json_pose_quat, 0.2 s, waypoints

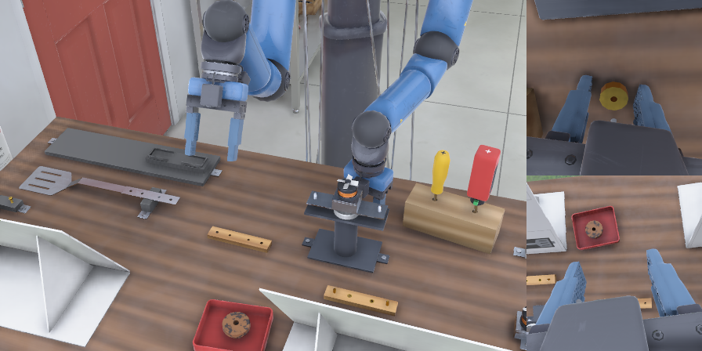R 540 -428 320, 51 -24 -82, -39 -92 3, 66. L 428 -106 14, 0 0 -100, -68 -73 0, 46. Base. Camera 1454 -437 1009, -77 8 -64, 15 99 -5
{"right": {"position": [0.540, -0.428, 0.320], "rotation": [0.071, 0.937, -0.186, 0.288], "gripper": 0.066}, "left": {"position": [0.428, -0.106, 0.014], "rotation": [0.000, -0.931, 0.365, -0.001], "gripper": 0.046}, "base": [0.000, 0.000, 0.000]}

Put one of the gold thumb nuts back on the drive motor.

{"left": {"position": [0.427, -0.106, 0.015], "rotation": [0.000, -0.931, 0.365, -0.002], "gripper": 0.019}}
